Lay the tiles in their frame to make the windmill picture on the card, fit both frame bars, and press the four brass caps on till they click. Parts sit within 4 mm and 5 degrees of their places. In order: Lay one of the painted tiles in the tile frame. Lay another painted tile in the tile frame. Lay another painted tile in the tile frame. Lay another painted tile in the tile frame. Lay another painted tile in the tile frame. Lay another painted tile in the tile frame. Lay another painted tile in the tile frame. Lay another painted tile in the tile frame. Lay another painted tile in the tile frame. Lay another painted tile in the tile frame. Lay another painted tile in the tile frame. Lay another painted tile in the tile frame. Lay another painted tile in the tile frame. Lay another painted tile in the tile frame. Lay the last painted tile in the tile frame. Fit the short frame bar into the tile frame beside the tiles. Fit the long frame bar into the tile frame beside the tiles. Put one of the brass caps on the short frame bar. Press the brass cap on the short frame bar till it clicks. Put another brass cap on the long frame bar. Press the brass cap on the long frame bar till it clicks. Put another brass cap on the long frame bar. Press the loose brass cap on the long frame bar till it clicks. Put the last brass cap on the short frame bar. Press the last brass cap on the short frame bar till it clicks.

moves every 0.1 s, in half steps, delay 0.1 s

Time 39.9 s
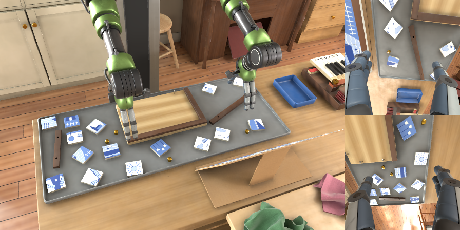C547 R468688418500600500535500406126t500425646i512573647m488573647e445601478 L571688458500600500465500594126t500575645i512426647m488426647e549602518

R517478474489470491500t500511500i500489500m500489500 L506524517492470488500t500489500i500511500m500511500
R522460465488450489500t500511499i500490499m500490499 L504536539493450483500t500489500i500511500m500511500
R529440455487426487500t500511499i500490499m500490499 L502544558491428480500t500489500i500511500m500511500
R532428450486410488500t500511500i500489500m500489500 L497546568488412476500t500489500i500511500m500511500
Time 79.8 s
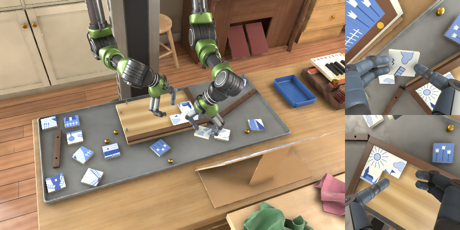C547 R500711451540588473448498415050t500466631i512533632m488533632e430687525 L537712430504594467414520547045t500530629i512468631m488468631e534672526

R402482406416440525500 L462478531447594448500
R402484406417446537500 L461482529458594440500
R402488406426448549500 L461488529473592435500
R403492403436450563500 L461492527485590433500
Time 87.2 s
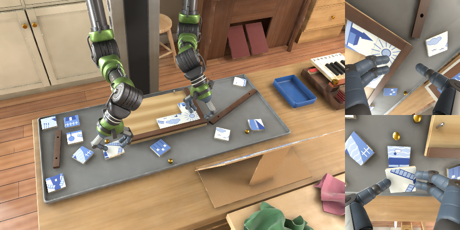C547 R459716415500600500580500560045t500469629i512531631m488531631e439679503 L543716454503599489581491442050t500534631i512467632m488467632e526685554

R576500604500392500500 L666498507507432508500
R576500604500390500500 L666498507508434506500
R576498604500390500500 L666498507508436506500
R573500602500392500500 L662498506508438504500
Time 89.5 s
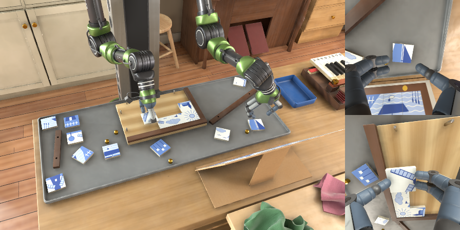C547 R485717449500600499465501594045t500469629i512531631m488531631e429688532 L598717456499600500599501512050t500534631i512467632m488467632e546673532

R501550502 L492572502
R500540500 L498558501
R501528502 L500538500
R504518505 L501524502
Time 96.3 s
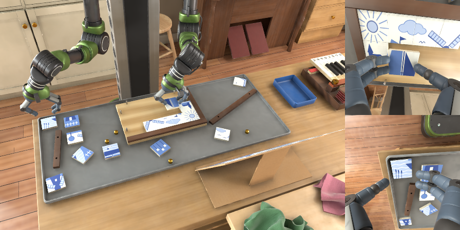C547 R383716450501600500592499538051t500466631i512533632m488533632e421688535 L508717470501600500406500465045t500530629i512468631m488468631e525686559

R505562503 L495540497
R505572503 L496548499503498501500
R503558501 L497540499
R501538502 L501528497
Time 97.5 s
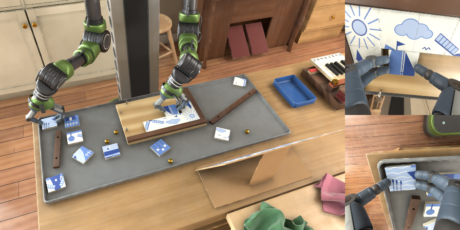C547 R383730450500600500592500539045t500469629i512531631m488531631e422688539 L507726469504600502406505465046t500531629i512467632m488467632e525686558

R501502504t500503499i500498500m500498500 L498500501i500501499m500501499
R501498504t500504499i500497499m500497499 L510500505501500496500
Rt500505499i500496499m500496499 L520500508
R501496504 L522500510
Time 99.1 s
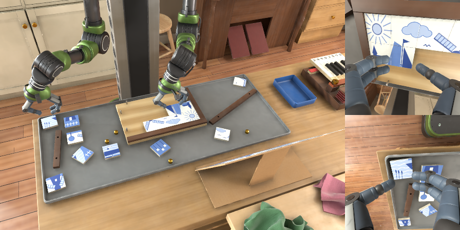C547 R383717450501600500592499539029t500479625i512524628m488525628e421688536 L509718469515599506407516466050t500535631i512467633m488467633e523685555

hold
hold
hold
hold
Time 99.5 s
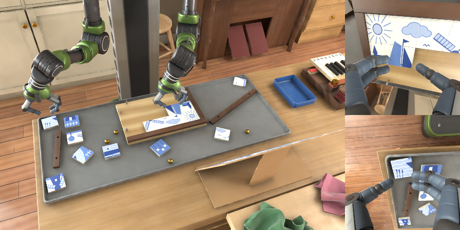C547 R383716450501600500592499539035t500474629i512525630m488525630e421688535 L509718469515599506407516466050t500535631i512467633m488467633e523685555

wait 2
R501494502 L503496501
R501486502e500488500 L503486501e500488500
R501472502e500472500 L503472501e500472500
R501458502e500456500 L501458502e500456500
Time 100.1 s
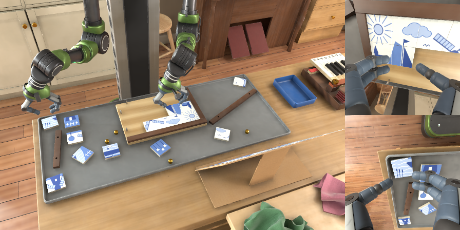C547 R383714450501600500592499539036t500473629i512526630m488526630e421686535 L509716469515599506407516466050t500535631i512467633m488467633e523683554

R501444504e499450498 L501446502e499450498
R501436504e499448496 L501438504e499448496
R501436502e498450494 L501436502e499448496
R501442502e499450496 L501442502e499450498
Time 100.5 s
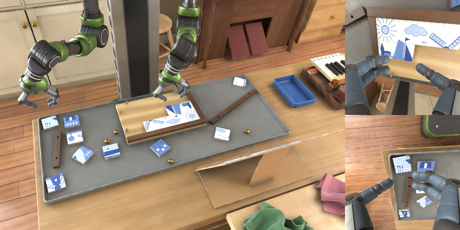C547 R383705450501600500592499539036t500473629i512526630m488526630e421680535 L509707469515599506407516466050t500535631i512467633m488467633e523676554

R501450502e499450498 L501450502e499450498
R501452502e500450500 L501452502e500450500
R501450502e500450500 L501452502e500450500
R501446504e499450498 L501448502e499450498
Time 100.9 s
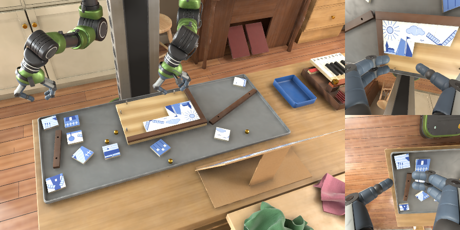C547 R383695450501600500592499539036t500473629i512526630m488526630e421668535 L509697469515599506407516466050t500535631i512467633m488467633e523665554

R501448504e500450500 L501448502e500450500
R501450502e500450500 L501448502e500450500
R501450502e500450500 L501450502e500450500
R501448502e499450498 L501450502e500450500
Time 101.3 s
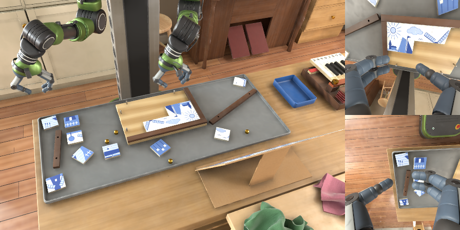C547 R383686450501600500592499539036t500473629i512526630m488526630e421659535 L509687469515599506407516466050t500535631i512467633m488467633e523656554

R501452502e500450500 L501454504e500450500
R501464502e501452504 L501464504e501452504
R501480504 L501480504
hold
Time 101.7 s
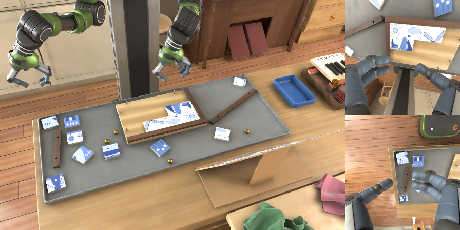C547 R383679450501600500592499539036t500473629i512526630m488526630e421651535 L509681469515599506407516466050t500535631i512467633m488467633e523648555

hold
hold
hold
R501504502t500493502i500507502m500507502 L506496506492504501500
R501516502 L518496515484514503500
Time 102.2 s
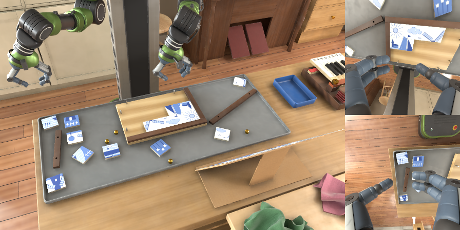C547 R383679450501600500592499539039t500472630i512527631m488527631e421651536 L509681469515599504407516466050t500535631i512467633m488467633e524648555

R503546503500498500500 L543504535478536503500
R504578505500496500500 L570512553473560500500
R506614504500494500500t500499500 L600524575469584489500
R504636505500494500500m500501500 L619532588468600479500
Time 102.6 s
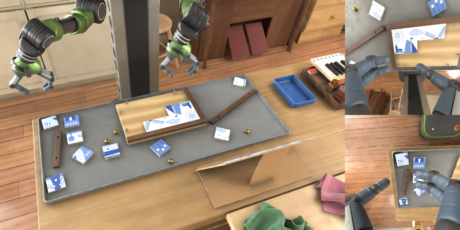C547 R383692450501600501591499541049t500466631i512533632m488532632e422651539 L520683477514598484401513496050t500535631i512467633m488467633e526651569

R503632503498494501500 L627536593469606464500
R503614503 L628538595474602454500
R503580503 L628544597488598443500
R503548501498498501500 L631550599502594436500t500499500
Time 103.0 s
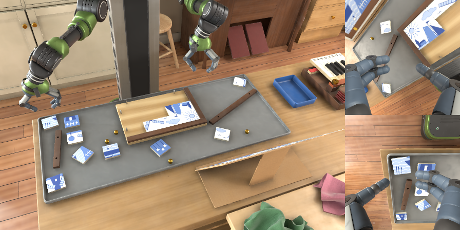C547 R384713450501600501590499543050t500466631i512533632m488533632e422651540 L543690493518589457423540550050t500535631i512467633m488467633e523651589

R501522502 L634556595521590436500
L636562595539588439500
L637568592554586453500
L636574590565586466500
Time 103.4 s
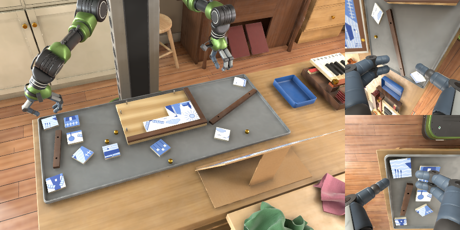C547 R384716450501600500590499544050t500466631i512533632m488533632e422651540 L567701509525588460478545587050t500534631i512467633m488467633e519650593

L625572581565580487500
L608566568563572505500
L578554546554552523500
L549540528546532531500
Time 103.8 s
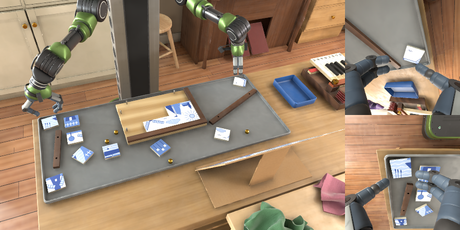C547 R384716450501600500590499544050t500466631i512533632m488533632e422651540 L586713522511598486521511597050t500534631i512467633m488467633e524651581

L525522513531514524500
hold
R499498503
hold
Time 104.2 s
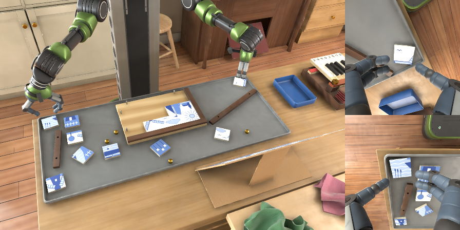C547 R384716450500600500590499544050t500466631i512533632m488533632e422651541 L589716524500600499527501596050t500534631i512467633m488467633e530651574

hold
R499534503500498500500 L500500500500500500500
R499564503499494498500
R499574503
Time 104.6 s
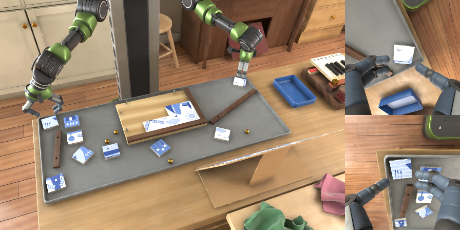C547 R384721450501600500589499545050t500466631i512533632m488533632e422651540 L589716524500600499527501596050t500534631i512467633m488467633e530651574

R499558503
R499538503
R499524503
R500514500
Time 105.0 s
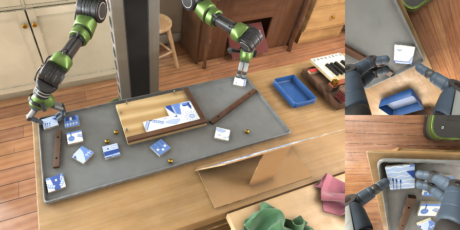C547 R384730450501600500589499546050t500466631i512533632m488533632e422651539 L589716524500600499527501596050t500534631i512467633m488467633e530651574

R500508500t500504498i500496498m500496498
R501506502t500505499m500495499
Ri500500499
Rt500503500i500499500m500501500
R501506502502500499500t500504498i500496499m500498499
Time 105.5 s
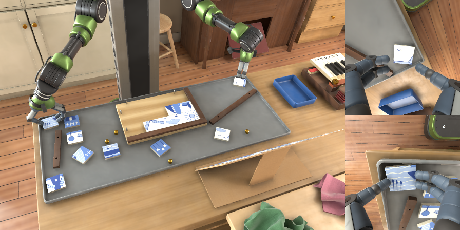C547 R384730450501600500589499546045t500469629i512531631m488531631e422651538 L589716524500600499527501596050t500534631i512467633m488467633e530651574

Rt500507497i500493498m500494498
Rt500510496i500490497m500492498
Ri500491497m500492498
Rt500511496i500490497m500492497
R501502504
hold
R501500502
R501498502
R501496502
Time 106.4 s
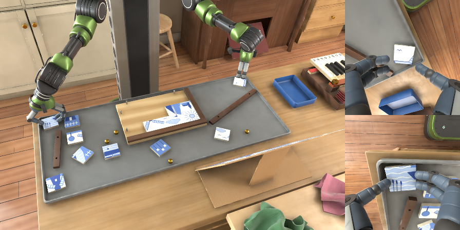C547 R384731450501600500589499546045t500469629i512531631m488531631e421651538 L589716524500600499527501596050t500534631i512467633m488467633e530651574

R501494502
R501492502
R499490503
R499488503
R499484503
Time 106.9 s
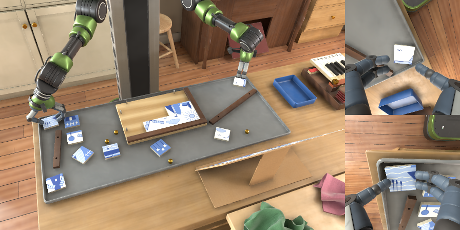C547 R384729450501600501589499546045t500469629i512531631m488531631e422651539 L589716524500600499527501596050t500534631i512467633m488467633e530651574

R501472502
R503460501498502501500
R509452503498508501500
R524450509496518501500
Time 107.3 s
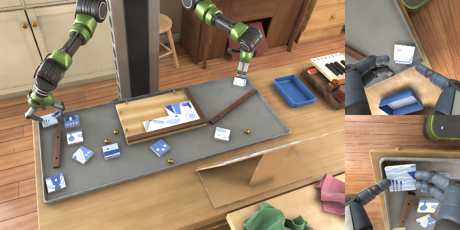C547 R384725450501600500589499546045t500469629i512531631m488531631e422651540 L589716524500600499527501596050t500534631i512467633m488467633e530651574

R554454518496540501500
R585460527492564501500
R615470536484588497500
R634478543477602493500
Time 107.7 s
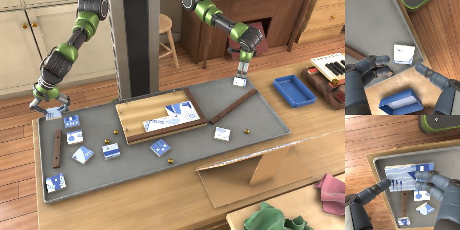C547 R395716453500600496598501519045t500469629i512531631m488531631e423651545 L589716524500600499527501596050t500534631i512467633m488467633e530651574

R646482547472606486500
R648482549469604476500
R648484549475602468500
R646488549483598459500
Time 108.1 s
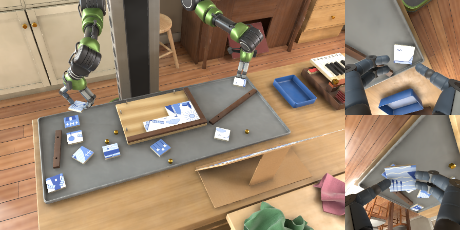C547 R421713461501597477590489457045t500469629i512531631m488531631e420651551 L589716524500600499527501596050t500534631i512467633m488467633e530651574

R648490549490594451500
R648492549497590444500
R648494547510590446500
R649500546524592450500
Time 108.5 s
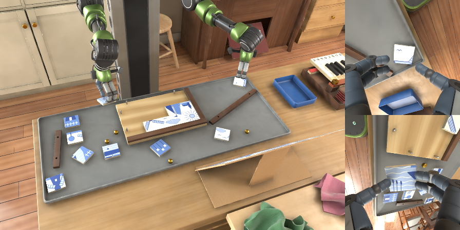C547 R448711468511593466545465418045t500469629i512531631m488531631e417650553 L589716524500600499527501596050t500534631i512467633m488467633e530651574

R651504544536594457500
R653506543543596465500
R653510543548602478500
R653514543549606490500
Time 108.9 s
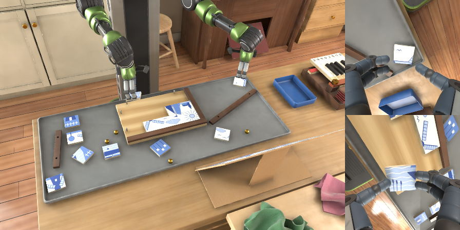C547 R475712476516596476484479404045t500469629i512531631m488531631e419651545 L589716524500600499527501596050t500534631i512467633m488467633e530651574

R653516545544612498500
R651514544536612501500
R636508542526604502500
R614504535518590503500
